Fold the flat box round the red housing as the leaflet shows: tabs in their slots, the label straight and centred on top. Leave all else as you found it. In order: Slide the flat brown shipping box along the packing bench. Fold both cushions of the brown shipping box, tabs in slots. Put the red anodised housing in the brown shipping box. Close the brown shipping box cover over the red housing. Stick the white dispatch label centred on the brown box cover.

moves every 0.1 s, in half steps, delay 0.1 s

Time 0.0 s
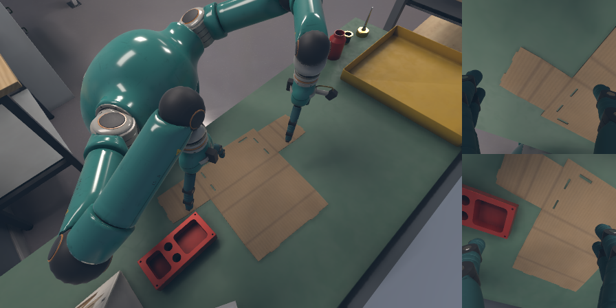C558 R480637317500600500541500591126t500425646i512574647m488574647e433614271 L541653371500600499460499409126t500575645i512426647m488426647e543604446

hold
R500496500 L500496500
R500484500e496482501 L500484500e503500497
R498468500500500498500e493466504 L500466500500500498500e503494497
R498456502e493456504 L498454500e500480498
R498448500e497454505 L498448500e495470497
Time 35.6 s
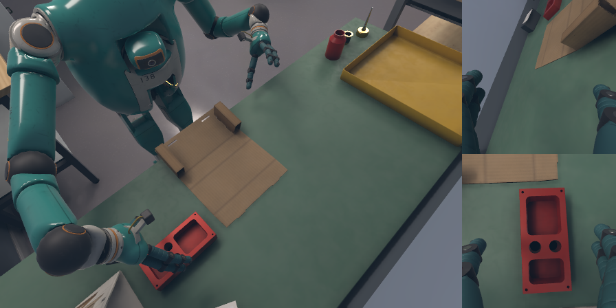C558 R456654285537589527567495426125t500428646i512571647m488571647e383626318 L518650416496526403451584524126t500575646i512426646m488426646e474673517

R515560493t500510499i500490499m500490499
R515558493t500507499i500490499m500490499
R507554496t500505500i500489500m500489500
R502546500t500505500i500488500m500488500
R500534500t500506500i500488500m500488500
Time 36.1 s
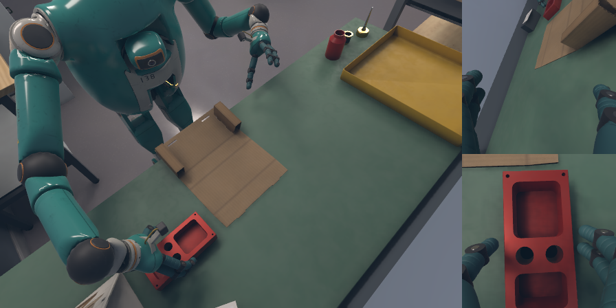C558 R458670284537589528567495426091t500443645i512551647m488551647e386632321 L518650416496526403451583524126t500575646i512426646m488426646e474673517

R500520500t500508500i500495500m500495500
R498512502t500508500i500502500m500502500
Rt500509500
Rt500503501i500491500m500492500
Rt500515500i500478499m500479499
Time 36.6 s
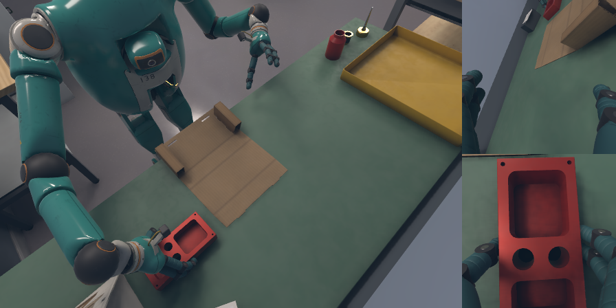C558 R458673284537589527567495426082t500451645i512551647m488550647e386633321 L518650416496526403451584524126t500575646i512426646m488426646e474673517

Rt500527496i500469496m500469496
Rt500531495i500470496m500471496
Rt500534494i500469495m500470495
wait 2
R498476502
R497450503
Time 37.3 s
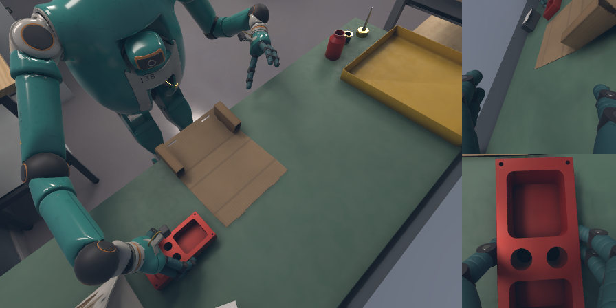C558 R458673284536589528567496426079t500451646i512547647m488546647e386633321 L518650415496526404451583524126t500575646i512426646m488426646e474673517

R492420510
R484406522
R486418540e472486492
R495436554e465484491
R510466576e464486493
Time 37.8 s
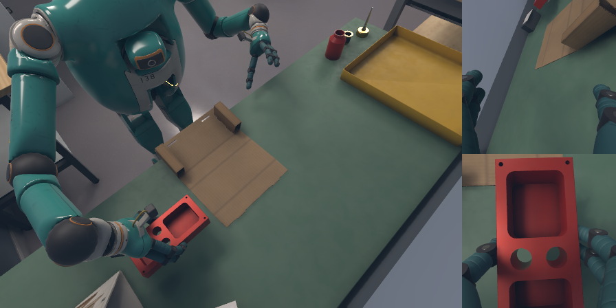C558 R456654291537589527567495426078t500451646i512547647m488546647e381629319 L518650415496526403451584524126t500575646i512426646m488426646e474673517

R521482590e475500499
R527492599e493516506
R529494600e506522509
R529492598e514520509
R529492598e521520510
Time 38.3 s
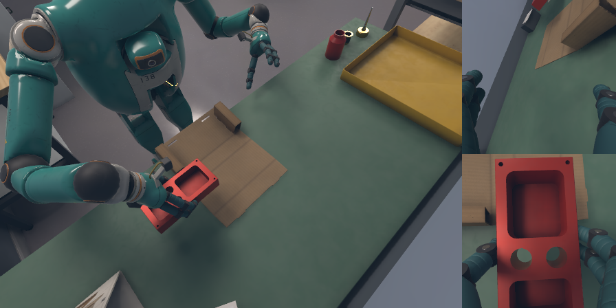C558 R463651318537589526567494426078t500451646i512547647m488546647e377632320 L518650415496526403451584524126t500575646i512426646m488426646e474673517

R529492596e527518511
R529492596e531516510
R529492598e537514511
R529494596
R529490598
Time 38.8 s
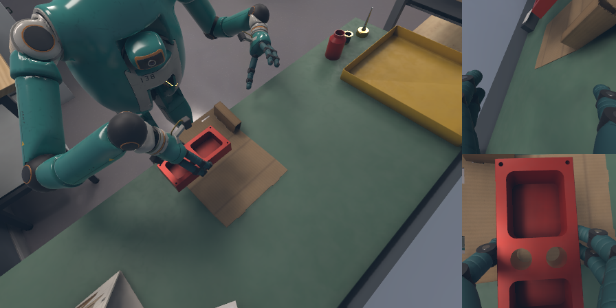C558 R471651341537589527567494426078t500451646i512547647m488546647e384636323 L518650415496526403451583524126t500575646i512426646m488426646e474673517

R525492591
R516494556
hold
hold
R497494497502498500500
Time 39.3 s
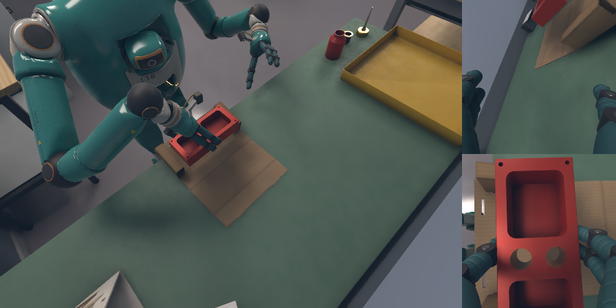C558 R475650357537589527567494426078t500451645i512546647m488546647e393638326 L518650415496526403451583524126t500575646i512426646m488426646e474673517

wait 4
R498496500
hold
hold
R498494500
hold
hold
R481504526 L509502455503500493500t500491500i500509500m500509500
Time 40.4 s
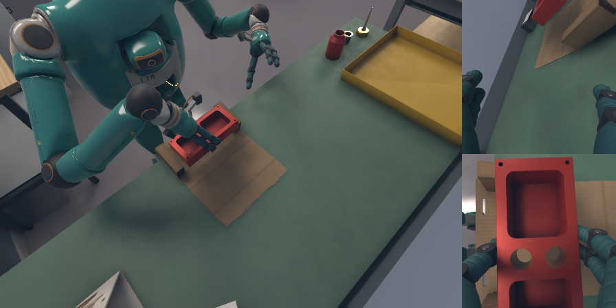C558 R475650357537589528568495426078t500451645i512546647m488546647e392639325 L518650415496526403451583524126t500575646i512426646m488426646e474673517

R466516550498500502500 L520506410504498489500t500488500i500513500m500512500
R462528553 L524508391505498487500t500489500i500512500m500511500
R470532541 L524508393505498487500t500492500i500510500m500510500e546508410
R481546525 L524506393505498487500t500493500i500505500m500504500e542506407
R492556510 L522506393505498487500t500495499i500504500m500504500e538500408
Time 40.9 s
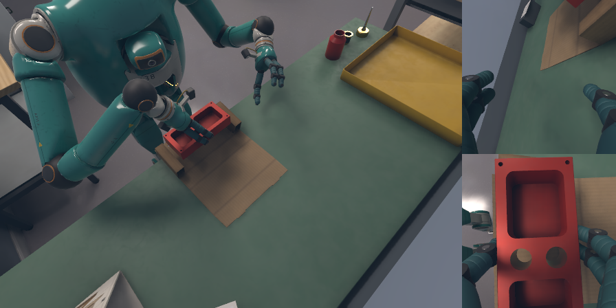C558 R469657366536589527567495426078t500451645i512546647m488546647e389644328 L523651395499529404458587527105t500562646i512440647m488439647e485675501

R498554500 L522510393505496487500t500502500i500503500m500503500
R500542498 L524508393505496487500t500491502i500513501m500513501
R500534498 L525508395505498487500t500499500i500501500m500501500
R498526500 L522506401505498487500t500488500i500507500m500508500
R498510500 L514504440t500503498i500494499m500495499
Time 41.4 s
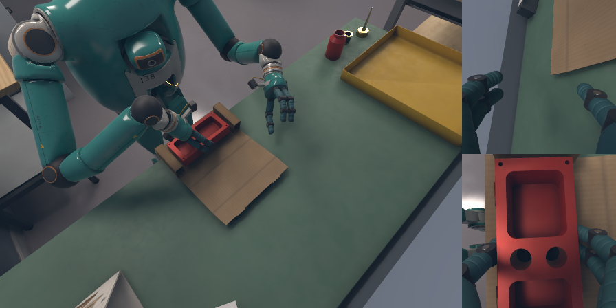C558 R468671368536589527568495427078t500450645i512546647m488546647e382650331 L529654365505533406468590530087t500554647i512450647m488449647e494673477

R498500500500502500500 L504502479
Lt500506499
Li500497500
hold
hold
R502500498
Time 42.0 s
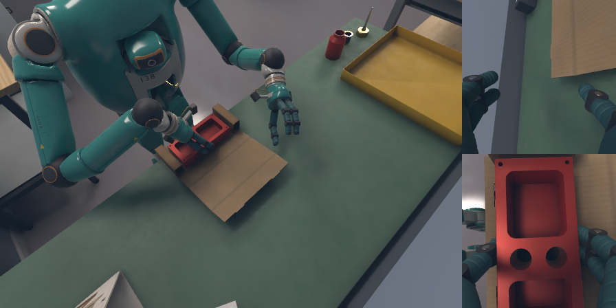C558 R468672368536589527567495426078t500450645i512546647m488546647e382651332 L531654357507534406471591531096t500557645i512444647m488444646e496671470

R505502495
R510502488
R516502480t500535494i500472496m500472496
R520502477
R518502480
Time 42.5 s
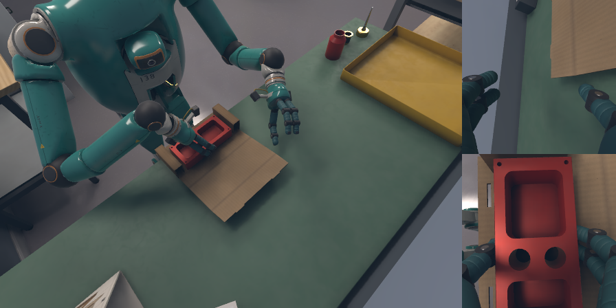C558 R470673365536589527567495426079t500449645i512545646m488545646e383651332 L531654357507534406471591531096t500557645i512444647m488444646e496671470

R512502487
R505502493t500534495i500473496m500474496
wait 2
R500498498
R498494500
R495492505
R493494508
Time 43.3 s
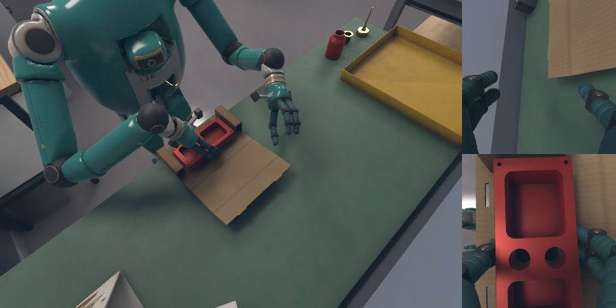C558 R471672364536589527567495426079t500449645i512545646m488545646e384650331 L531654357507534406471591531096t500557645i512444647m488444646e496671470

R495496505
R498500502
hold
hold
R500496500
hold
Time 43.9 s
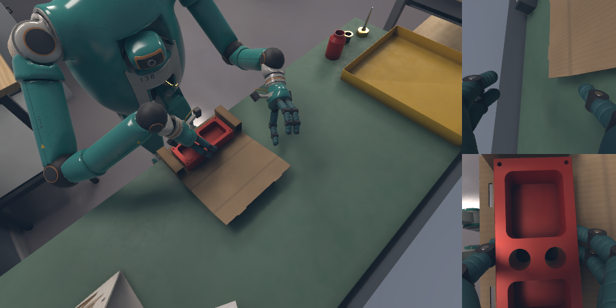C558 R471672364536589527567495426079t500449645i512545646m488545646e383650331 L531654357507534406471591531096t500557645i512444647m488444646e496671470

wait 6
Rt500532496i500475497m500475497 L500500500
R500500500t500516499i500488499m500488499 L506504491
R500498500t500499500i500500501m500500501 L510508481
R498486500t500498500i500501500m500502500 L513510477
R498470500t500498500i500503500m500503500 L514512479
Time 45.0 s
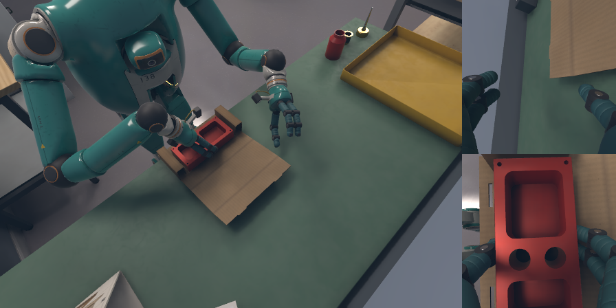C558 R471672364536589527567495426082t500448645i512547647m488546647e384650331 L532655355507534406471591531096t500557645i512444647m488444646e497670468

R498444498t500497500i500503500m500503500 L514510479
R491424494502500498500t500493500i500509500m500509500 L514510479
R467422478511506483500i500510500m500510500 L513508477
R442436459520512467500t500496500 L513508477500502498500
R426452442524514458500t500499500 L511510475
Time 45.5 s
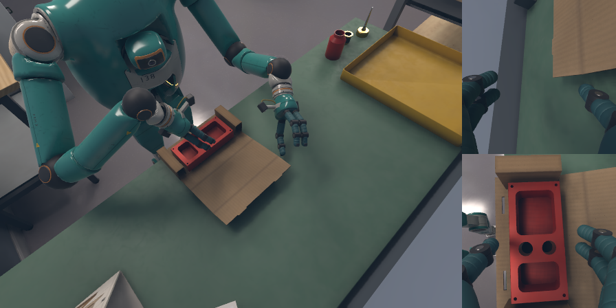C558 R468657363541586529565494425096t500441645i512555647m488554647e382645328 L536658349507534406471591531096t500557645i512444647m488444646e498668464

R422464431522514459500i500501500e347534542 L512508477
R432476420501516467500e376520543 L512510479
R445486412481518479500e406500530 L512508477500502500500
R452492408472518485500 L498504472500514500500
R453494406472516485500 L483502467500526500500
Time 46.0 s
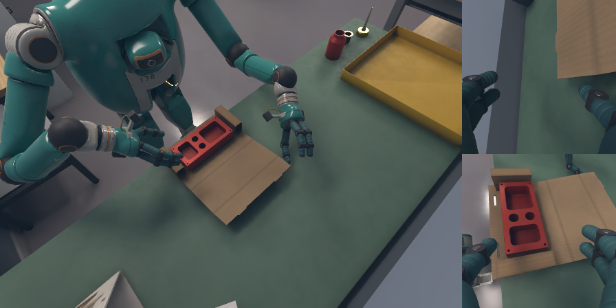C558 R449647341571567523549477416100t500440645i512558647m488558647e344649337 L539660342504534406473591532096t500557645i512444647m488444646e502664458

R452494406470516486500 L474502465500530502500
R455494413473516487500 L473500467500530500500
R472498447484512493500 L484498481500518500500
R492500481 L497500495500506500500
L500500500
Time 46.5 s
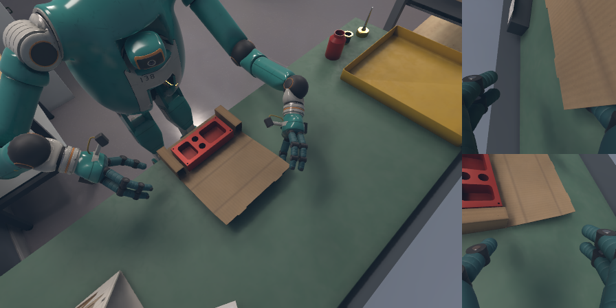C558 R439645321579562500535455418100t500440645i512558647m488558647e334649343 L533660335484534407480591537096t500557645i512444647m488444646e506658452

R500500502498500500500
hold
Rt500505500i500496500m500497500 L500494500498500502500t500503500i500497500m500497500
Rt500513500i500489500m500489500 L509462502492504512500t500511500i500489500m500488500
Ri500489500m500489500 L513428503485508524500t500520499i500483500m500482500
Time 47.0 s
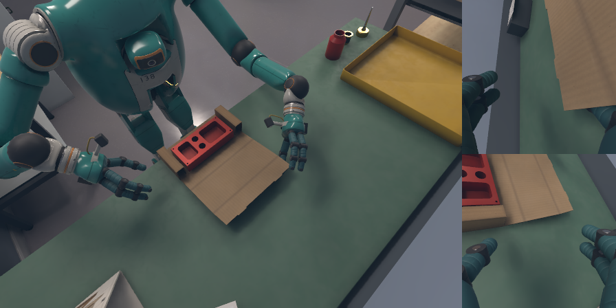C558 R439645321579562500535455418099t500441645i512557647m488558647e334649343 L533660335483533407480591536097t500558645i512443647m488444646e506658452

Ri500489500m500489500 L513414501489512535500t500518499
Rt500504500i500488500m500489500 L506418501501516545500
Rt500503500i500488500m500488500 L492420502516518548500t500501500
Rt500505500i500488500m500488500 L476428503529518549500t500497501
Rt500508500i500488500m500488500 L461440508537516547500t500496501
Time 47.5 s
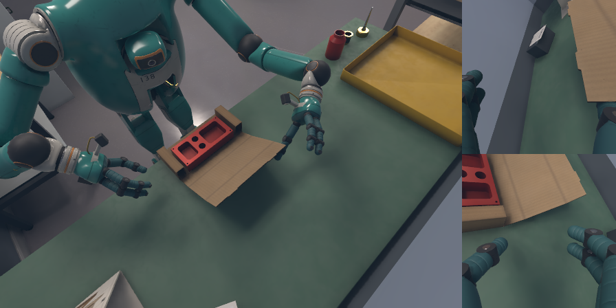C558 R439645321579562500535455418067t500454645i512538647m488539647e334649343 L533637336460524412452577543126t500579644i512426646m488426646e515645445

Rt500510500i500495500m500495500 L446448514542512542500t500497501
Rt500512500i500495500m500495500 L431458523544510536500t500497501
Rt500502500i500497499m500497499 L422466529545508531500
Rt500511498i500488498m500487498 L418480536542504524500
Rt500502500i500499500m500499500 L416490540536500515500
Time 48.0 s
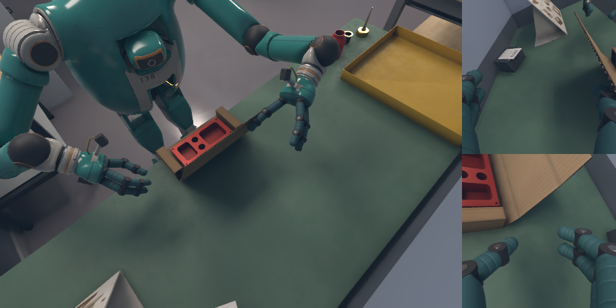C558 R439645321579562500535455418046t500466645i512528646m488529646e334649343 L515626342442540429438535571126t500574646i512426647m488426646e518638443

Rt500513497i500492498m500492498 L419498542533500509500
Rt500500501i500504501m500504501 L419504544530500508500t500501499
L420514546529498504500t500502499
L424524545530496498500t500503499
L428532544531496493500
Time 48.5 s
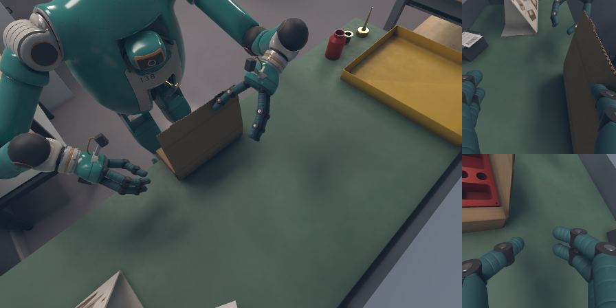C558 R439646321579562500535455418037t500472645i512526647m488526647e334649343 L494628355440556442435509576126t500573646i512426647m488426646e517643447

L430542545531496491500
Ri500501500 L438552544527496484500t500504498
L444560543524498477500
L453562537520500469500
L460564531516498460500t500503499e506492499
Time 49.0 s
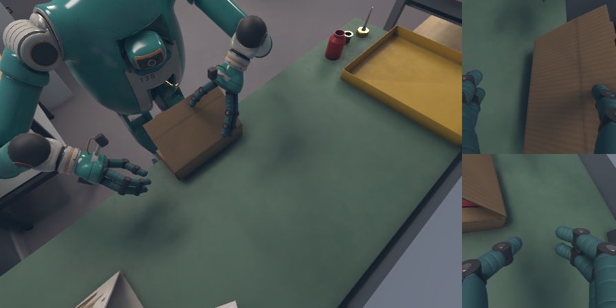C558 R439645321579562500535455418040t500471645i512528647m488527647e334649343 L479641366451575455433501574126t500574646i512426647m488426646e516645449

L465566526512496448500e514476491
L472562520509496445500t500501500e516464480
L486538511505498464500e511472483
hold
L500502500t500499500
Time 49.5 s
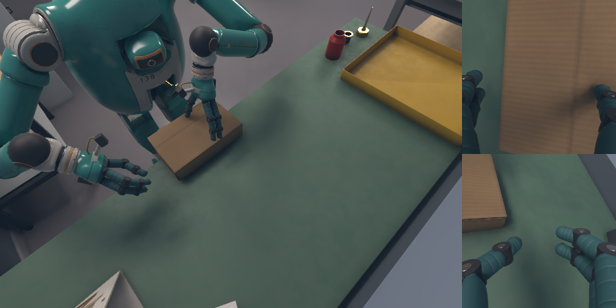C558 R439645321579562500535455418040t500471645i512528647m488527647e334649343 L471656372487592463434520573126t500576645i512426647m488426646e519640446

hold
R503500505502498500500 L498500500t500499501
R518508537503492503500 L493500506500504498500t500498501
R536516572506486509500e534506485 L486500511
R545520587506482511500 L490506508500504500500
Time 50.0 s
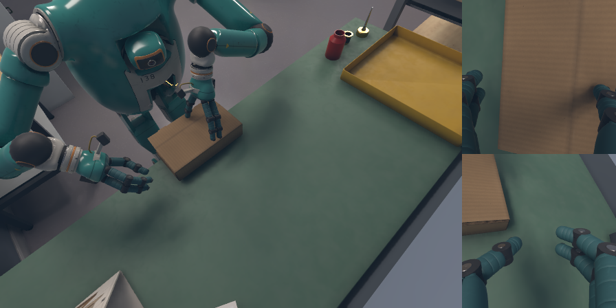C558 R441646324578563503538456419040t500471645i512528647m488527647e335649342 L471656373487592463435520574126t500575646i512426647m488426646e519640446

R546520592506480511500 L498514502
R544520591506482511500 L502518498
R543518589506482511500 L503516495
R545518589508482510500e575516486 L503518495
R542522583508482510500 L502520498
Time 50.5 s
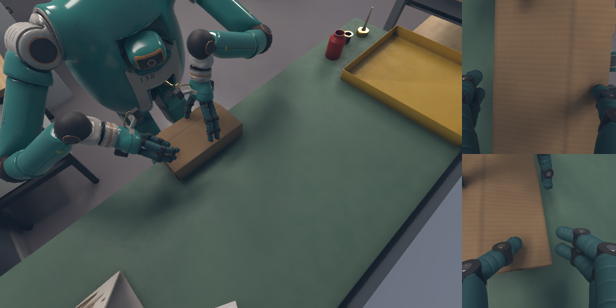C558 R454652351568570520557466425040t500471645i512528647m488527647e353652336 L470659373486592464437520575126t500575645i512426647m488426646e518641447

R526530554 L502520498
R508536519500496502500 L501522496t500498501
R498534500 L501524496
R500528498 L503524495
R501522496 L504526491
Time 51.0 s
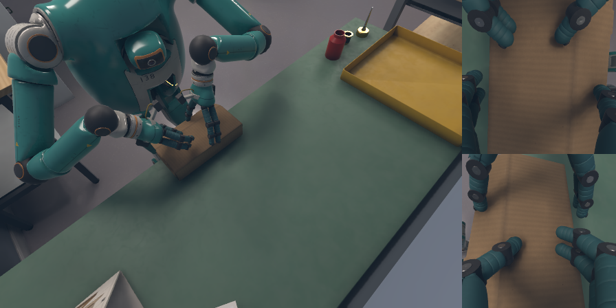C558 R458660361564572527563471428038t500472645i512528647m488527647e357656338 L470663373485592465437518575126t500575645i512426647m488426646e518643448

L505530487t500497502
Rt500496502 L510526481
Rt500494503 L516522478
L517516476t500493503
Rt500493503 L517512476t500491504
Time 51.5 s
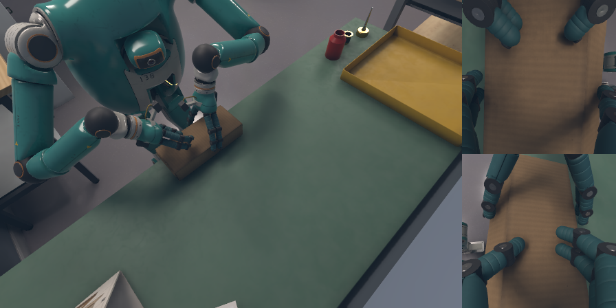C558 R458660362564571528563472428036t500475644i512528647m488527647e357656338 L471667370484592465437518575126t500579644i512426647m488425646e517644449

Rt500492503 L514506481t500490504
Rt500491503 Lt500488505
Rt500491503 Lt500487505
Rt500490503 Lt500487505
Rt500489503 Lt500487505
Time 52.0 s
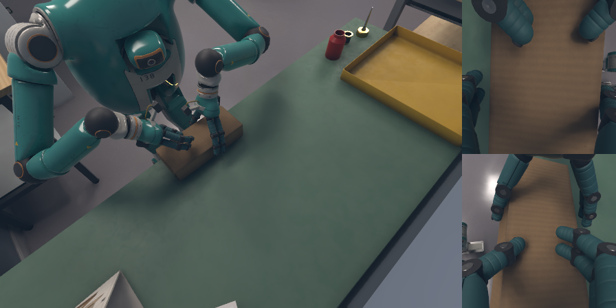C558 R458660361564571528563472428036t500475644i512528647m488527647e357656338 L473668368485592465437518576126t500579644i512426647m488425646e517644448

R501516496496502501500t500488503 L505502493t500494502i500508500m500508500
R501512496496506501500t500487503 L503500493t500496501i500512500m500513500
R501510496498508500500t500487503 L502500498i500511500m500512500
Rt500487503 L498498502i500503500m500503500
R500510498t500487503 L495498505t500489505i500499501m500499501
